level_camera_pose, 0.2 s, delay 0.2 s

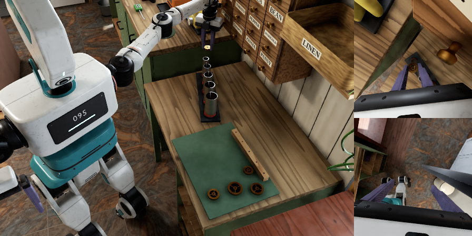R -426 732 354, 0 100 0, -84 0 -54, 128. L 141 932 1405, 0 100 0, 90 0 -44, 34. Base. Camera 1128, -1 72 69, 100 2 0
R393683338500600500416500446128 L535733601500600500590500456034 B500500500

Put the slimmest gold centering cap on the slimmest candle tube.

L533736595500600500590500456028
